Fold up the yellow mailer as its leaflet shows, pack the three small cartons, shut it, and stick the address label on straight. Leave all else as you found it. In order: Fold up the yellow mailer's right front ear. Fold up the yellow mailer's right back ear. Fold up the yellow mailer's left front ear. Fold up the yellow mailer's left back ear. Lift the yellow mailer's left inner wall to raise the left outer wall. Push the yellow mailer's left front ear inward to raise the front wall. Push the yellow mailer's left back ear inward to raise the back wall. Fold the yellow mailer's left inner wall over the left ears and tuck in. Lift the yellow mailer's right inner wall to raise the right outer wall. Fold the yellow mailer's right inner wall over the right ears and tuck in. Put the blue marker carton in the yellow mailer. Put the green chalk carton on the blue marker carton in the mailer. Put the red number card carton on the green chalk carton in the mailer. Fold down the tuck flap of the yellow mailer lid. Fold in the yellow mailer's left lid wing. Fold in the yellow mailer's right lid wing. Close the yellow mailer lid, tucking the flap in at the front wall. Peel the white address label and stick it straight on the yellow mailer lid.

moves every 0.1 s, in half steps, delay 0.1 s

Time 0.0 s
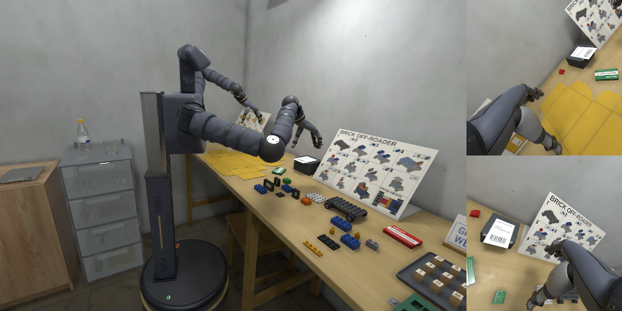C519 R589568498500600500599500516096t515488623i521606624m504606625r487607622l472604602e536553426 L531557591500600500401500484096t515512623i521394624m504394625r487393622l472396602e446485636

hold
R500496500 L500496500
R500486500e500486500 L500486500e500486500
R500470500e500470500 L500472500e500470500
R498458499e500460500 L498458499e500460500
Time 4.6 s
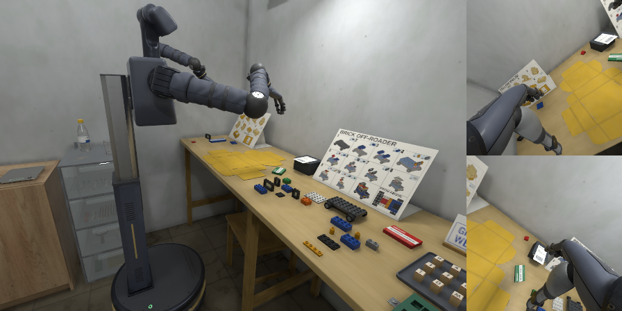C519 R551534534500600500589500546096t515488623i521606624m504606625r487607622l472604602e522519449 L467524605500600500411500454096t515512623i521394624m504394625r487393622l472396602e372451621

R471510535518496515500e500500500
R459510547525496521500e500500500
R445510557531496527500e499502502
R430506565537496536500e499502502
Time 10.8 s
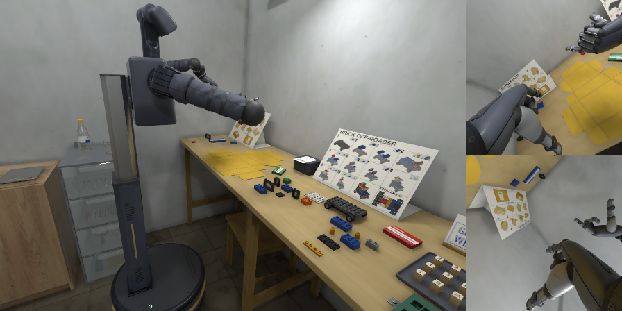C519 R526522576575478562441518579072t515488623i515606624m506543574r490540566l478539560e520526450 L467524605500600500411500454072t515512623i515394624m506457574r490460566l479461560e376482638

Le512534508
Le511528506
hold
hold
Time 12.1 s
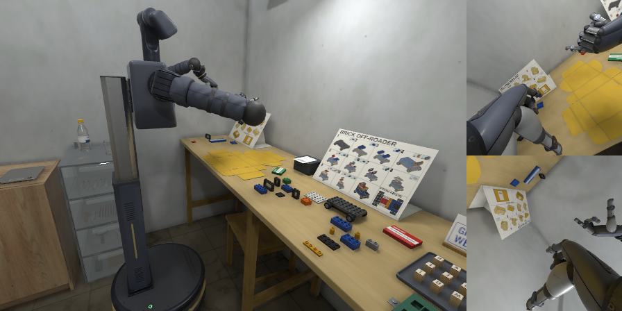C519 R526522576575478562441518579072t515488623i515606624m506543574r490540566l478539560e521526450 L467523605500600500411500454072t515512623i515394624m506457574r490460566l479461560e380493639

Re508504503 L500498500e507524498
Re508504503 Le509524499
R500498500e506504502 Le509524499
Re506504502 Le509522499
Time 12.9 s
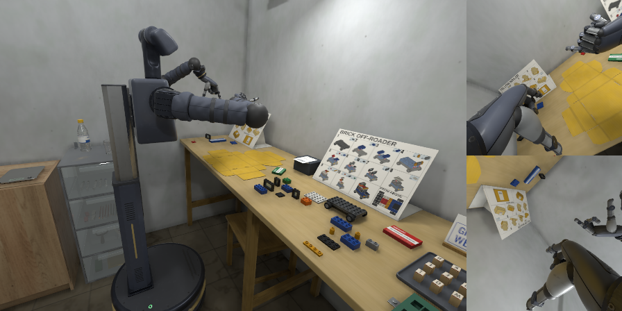C519 R526522576575478562441518579072t515488623i515606624m506543574r490540566l478539560e523528451 L467523605500600500411500454072t515512623i515394624m506457574r490460566l479461560e383503638

Re502504501 Le510524495
Re500506500 L500500500e512524496
R500500500e500504500 Le510522495
Re499504502 Le508518496
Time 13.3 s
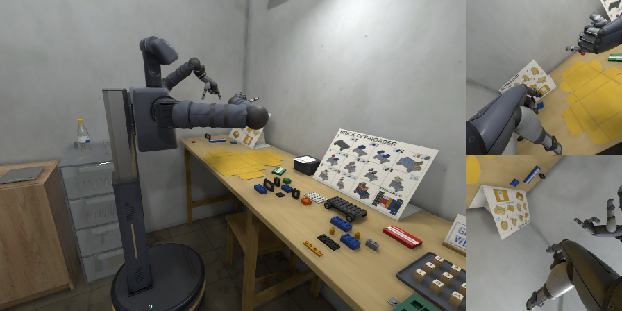C519 R526522576575478562441518579072t515488623i515606624m506543574r490540566l478539560e524529451 L467523605500600500411500454072t515512623i515394624m506457574r490460566l479461560e385508638

Re500504500 Le505514497
hold
R500502500e500502500 L501502498e503506499
Le503504499
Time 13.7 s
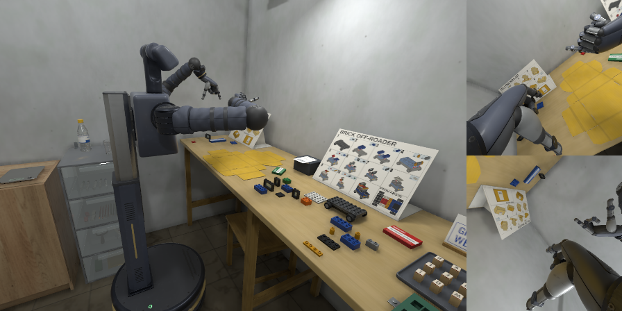C519 R526522576575478562441518579072t515488623i515606624m506543574r490540566l478539560e523530451 L467523605500600500411500454072t515512623i515394624m506457574r490460566l479461560e386511637

hold
hold
hold
R486534474491504520500t500505501i500495501 L513542487500522500500t500495501i500505501e484512503
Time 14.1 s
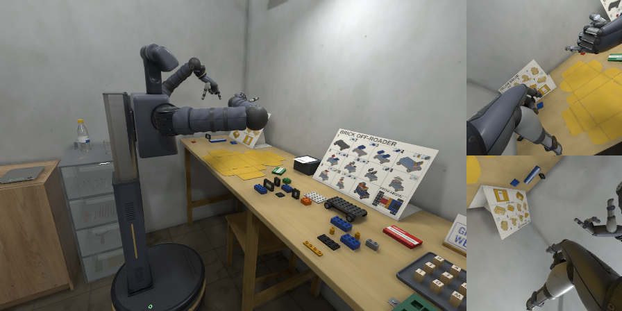C519 R527522576575478562441518579072t515488623i515606624m506543574r490540566l478539560e523530451 L467523605500600500411500454072t515512623i515394624m506457574r490460566l479461560e387511637

R475566449481506542500t500512501i500489501 L528586474501546498500t500488501i500511501e473520504
R470578439479506550500t500512501i500487501 L534604467501556498500t500488501i500513501e473520504
R472578440479506550500t500511499i500486494 L537602466499556497500t500494500i500507500e484514503
R475580443478508552500t500510493i500487487 L536602468499556497500t500498500e495510503
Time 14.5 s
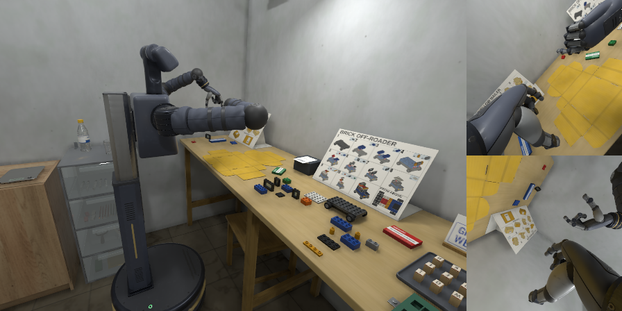C519 R521537566580508560440510579053t515500624i516593625m506543574r490540566l478539560e522528444 L473540600500600500401500484054t515501624i516407625m506457574r490460566l479461560e383514637

R477580444478508552500t500513485i500488483 L536604468499558497500t500493501i500507501m500500499r500500499e508502501
R475580443479506550500t501511484i501490488 L536604468499558497500t500497500i500502500m500499500r500499500e523494499
R475578443479506550500t501511489i500497495 L536602468499556497500t500496500i500505500m500500499e539488498
R477578444477508549500t500505495i500497499 L536602468499556497500t500501500i500498500m500500501r500500501e554486497
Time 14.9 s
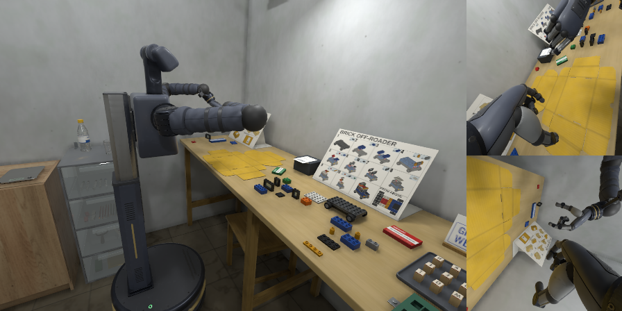C519 R516555554572545552442500581030t516515609i516576608m506543574r490540566l478539560e520528435 L481562593501600499403501526047t515496625i516411626m506456574r490460566l479461560e385514638

R479580444477508549500i500497500 L538604469499556497500e569488496
R479580444479506550500t500501499i500498499 L538606469499556497500e584500495
R481580445479506550500t501506498i501494498m500500498r500500498l501500498 L537604470499556497500e590520495
R482578447480506548500t500501500i500498500m500501500r500500499l501500500 L536598470499552497500e592530491
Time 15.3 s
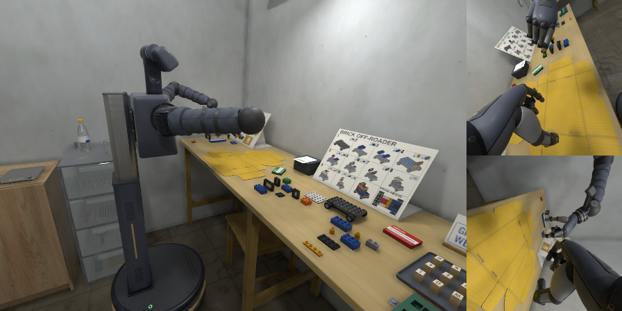C519 R510574541552576539447493585024t516519606i517573607m506543574r490540566l478539560e517529427 L489584586501600498422502563049t515497625i516410626m506456575r490460567l479461560e400512637

R481574451480506546500t500498501i500500501 L533592471499550497500e596516480
R479576449480506546500t500498501m500500501r500500501l500500501 L521562482501534498500e571500478
R481582445480506548500t500501500 L511524493501514498500e532494487
R479584444479506550500t500501500 L501502498501504498500
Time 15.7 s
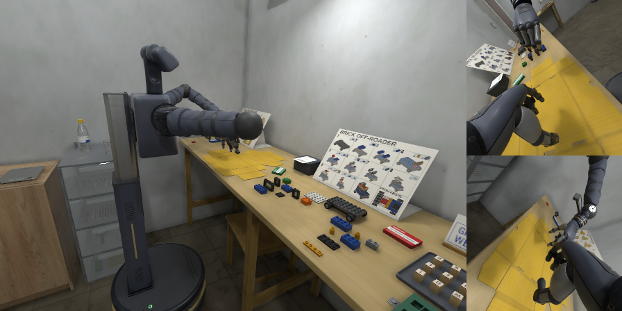C519 R505591529524594524455489588023t516520607i517572608m506544574r490540566l479539560e515532421 L494600581501600497444503583049t515497625i516410626m506456575r490460567l479461560e418516633

R478582446479506550500
R485560463483504537500 L497500501
R495526484
hold
